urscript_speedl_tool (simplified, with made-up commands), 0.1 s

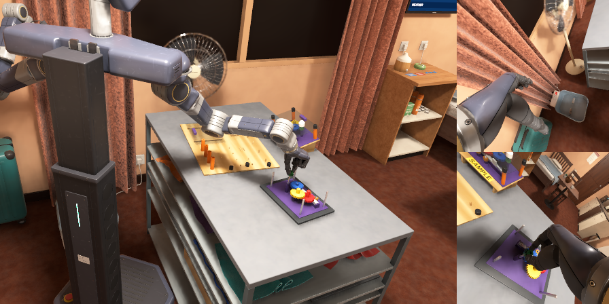R 325 805 1237, 0 100 0, 80 0 59, 2, tips 15 35 125, 16 59 126, 7 45 63, -10 43 56, -22 42 51. L -733 599 1650, 0 100 0, -28 0 -96, 96, tips 15 12 123, 21 -106 124, 4 -106 125, -13 -107 122, -28 -104 102. Base. Camera 924, 5 52 86, 99 -10 0

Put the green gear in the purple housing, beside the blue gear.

right: speedl(in_tool([0.004, -0.002, 0.013, 0.00, 0.00, 0.00]), a=5)
right: rq_move(255)
right: set_thumb([0.000, 0.000, 0.000])
right: set_index([0.000, 0.000, 0.000])
right: set_middle([0.000, 0.000, 0.000])
right: set_ring([0.000, 0.000, 0.000])
right: set_little([0.000, 0.000, 0.000])
left: speedl(in_tool([0.000, 0.000, 0.000, 0.00, 0.00, 0.00]), a=5)
left: rq_move(0)
left: set_thumb([0.000, 0.000, 0.000])
left: set_index([0.000, 0.000, 0.000])
left: set_middle([0.000, 0.000, 0.000])
left: set_ring([0.000, 0.000, 0.000])
left: set_little([0.000, 0.000, 0.000])
set_base([0.000, 0.000, 0.00])
